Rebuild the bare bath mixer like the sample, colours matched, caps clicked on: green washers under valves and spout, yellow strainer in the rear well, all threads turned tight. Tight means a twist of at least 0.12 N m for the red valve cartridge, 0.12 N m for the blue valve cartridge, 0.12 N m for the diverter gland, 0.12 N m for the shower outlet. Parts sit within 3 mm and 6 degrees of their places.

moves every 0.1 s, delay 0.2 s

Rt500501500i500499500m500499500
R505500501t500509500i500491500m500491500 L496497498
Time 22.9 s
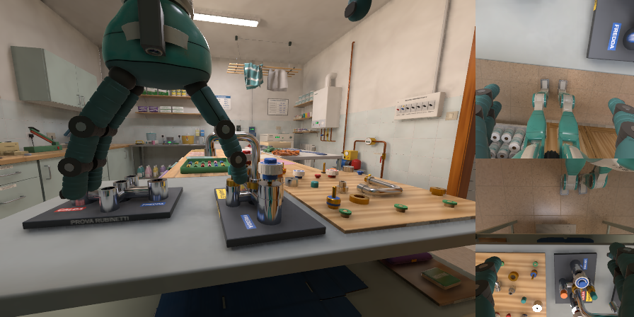C507 R543475288500600499403500476126t500425646i512574647m488574647e611420259 L482511292499600500597501524126t500575645i512426647m488426647e411464278 E486508

R513500502t500512500i500488500m500488500 L490491495
R518500502t500511499i500489499m500489499 L483484492
R520500503t500508499i500490499m500490499 L477478490e479485486
R515500502t500506500i500489500m500489500 L469472486e472473477
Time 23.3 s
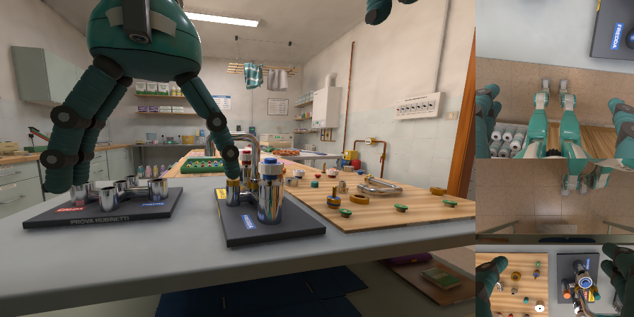C507 R547475289500600499403500477111t500435646i512563647m488563647e613422259 L479508291499600500597501524126t500575645i512426647m488426647e409463277 E486508

Rt500506500i500488500m500488500 L462466483e468471470
Rt500506500i500488500m500488500 L458461481e466475465
Rt500507500i500488500m500488500 L456460480e468472459
Rt500508500i500488500m500488500 L455464480e469475455
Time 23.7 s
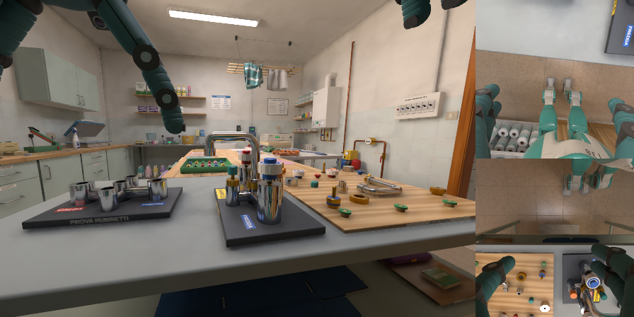C507 R551475289500600499403500476089t500444646i512550647m488550647e618427258 L465495284500600500597500524126t500575645i512426647m488426647e397453267 E486508

Rt500509500i500488500m500488500 L456470480
Rt500509500i500488500m500488500 L456480479
Rt500509500i500488500m500488500 L455493480
Rt500509500i500488500m500488500 L454498480
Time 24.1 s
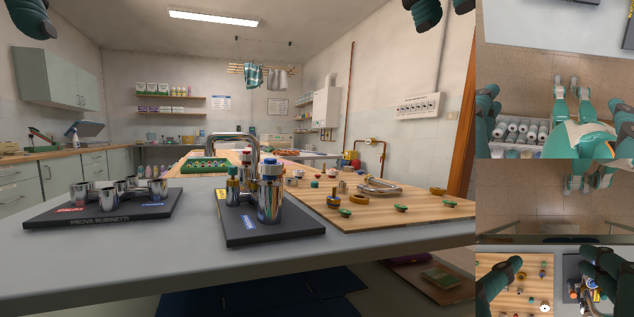C507 R551475289500600499403500476066t500453646i512536647m488536647e618427258 L446480275500600500597500524126t500575645i512426647m488426647e383444248 E486508

Rt500511500i500490500m500490500 L455500480
Rt500512500i500495500m500495500 L456500480500500501500
Rt500512500i500496500m500496500 L456500480
Rt500512500i500498500m500498500 L456500480
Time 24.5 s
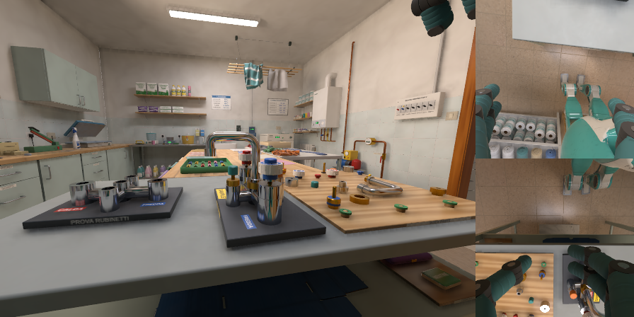C507 R551475289500600499403500476041t500465646i512523647m488523647e618426258 L426479266500600500597500524126t500575645i512426647m488426647e372446226 E486508

Rt500511497i500490497m500490497 L457500481
Rt500503500i500499500m500499500 L461500483
Rt500509497i500494498m500494498 L468500486
Rt500499501i500504501m500504501 L475500489
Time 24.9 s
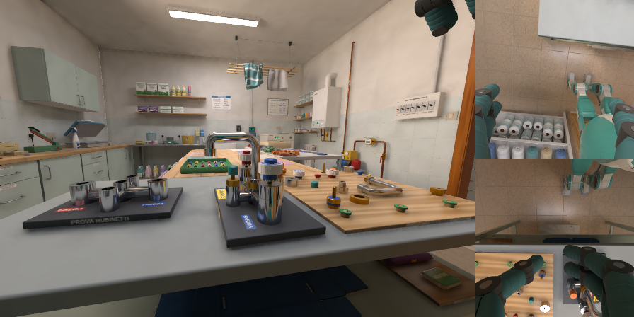C507 R551475289500600499403500476020t500479644i512516645m488516645e618427258 L407479257500600500597500524126t500575645i512426647m488426647e369446201 E486508

L481500492
L489500495
hold
hold
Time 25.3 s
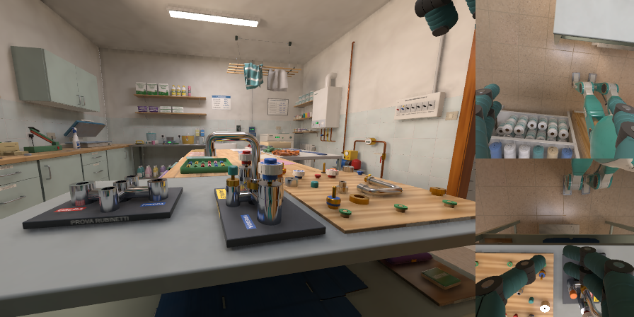C507 R551475289500600499403500476021t500480645i512518646m488518646e618426258 L397479253500600499597500524126t500575645i512426647m488426647e372445188 E486508

hold
L500500500
hold
R501500501
R502500502
R504499503501500499500
